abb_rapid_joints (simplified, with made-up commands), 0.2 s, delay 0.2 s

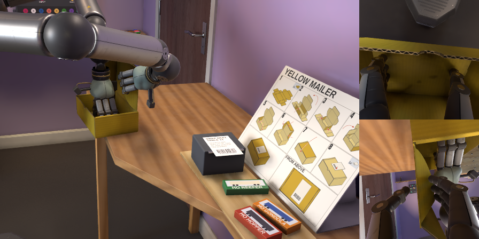R joints 98 49 -113 92 -25 52 -28, 552 -85 975, -17 87 -47, -98 -16 7, 45, tips 0 -30 145, 23 28 147, 0 33 146, -23 40 146. L joints 107 3 -118 102 -60 11 107, 451 -26 837, 0 -1 -100, -17 99 -1, 126, tips 0 76 145, 23 -74 147, 0 -74 147, -23 -74 146. Torso joints 674. Base. Camera 258 -1339 1386, 31 87 -38, 95 -32 5
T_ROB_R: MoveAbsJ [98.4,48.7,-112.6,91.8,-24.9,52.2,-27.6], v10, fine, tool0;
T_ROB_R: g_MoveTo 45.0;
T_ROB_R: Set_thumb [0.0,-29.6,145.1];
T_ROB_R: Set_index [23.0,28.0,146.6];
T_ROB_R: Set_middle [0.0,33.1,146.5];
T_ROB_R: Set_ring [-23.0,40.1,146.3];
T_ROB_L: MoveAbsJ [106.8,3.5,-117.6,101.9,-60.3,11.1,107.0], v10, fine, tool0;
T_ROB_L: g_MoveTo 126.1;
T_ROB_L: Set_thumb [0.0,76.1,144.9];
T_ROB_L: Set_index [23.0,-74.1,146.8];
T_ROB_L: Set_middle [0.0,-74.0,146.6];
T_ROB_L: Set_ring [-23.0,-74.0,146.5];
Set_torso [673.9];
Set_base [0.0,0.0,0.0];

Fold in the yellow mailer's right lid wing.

T_ROB_R: MoveAbsJ [100.9,52.0,-116.1,88.0,-27.9,58.9,-33.1], v200, fine, tool0;
T_ROB_R: g_MoveTo 43.0;
T_ROB_R: Set_thumb [0.0,-30.1,144.9];
T_ROB_R: Set_index [23.0,28.0,146.5];
T_ROB_R: Set_middle [0.0,30.9,146.5];
T_ROB_R: Set_ring [-23.0,35.0,146.3];
T_ROB_L: MoveAbsJ [106.0,3.2,-118.3,101.5,-60.0,10.6,106.8], v20, fine, tool0;
T_ROB_L: g_MoveTo 117.1;
T_ROB_L: Set_thumb [0.0,68.1,148.6];
T_ROB_L: Set_index [23.0,-71.2,148.1];
T_ROB_L: Set_middle [0.0,-71.3,147.6];
T_ROB_L: Set_ring [-23.0,-71.0,147.8];
